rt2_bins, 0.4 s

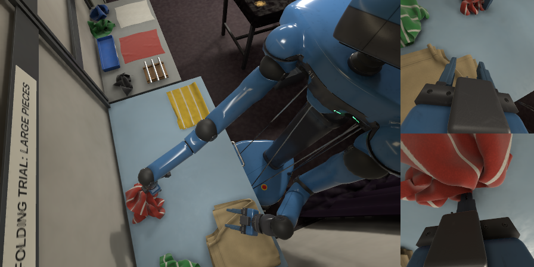R 755 -144 816, 15 2 -99, 17 -99 0, 3. L 500 160 928, 59 -49 -64, -64 -77 0, 51. Base. Camera 579 112 1826, -17 -37 -91, -86 50 -4

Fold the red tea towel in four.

0 123 127 137 128 128 128 248 128 128 128 128 128 128 118 128 128 128
